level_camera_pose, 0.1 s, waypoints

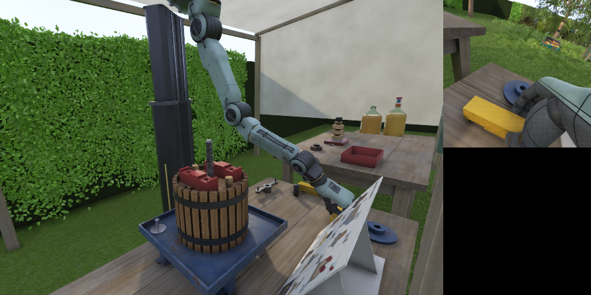R 444 480 739, 20 95 23, 74 0 -67, 30, tips 19 30 148, 30 80 150, 8 80 149, -13 49 74. Base. Camera 519, -1 26 97, 100 3 0
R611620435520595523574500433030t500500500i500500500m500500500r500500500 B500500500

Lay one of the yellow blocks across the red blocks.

R611620435520595523575500434016t502522495i498489497m499489496r500500498 B499500500
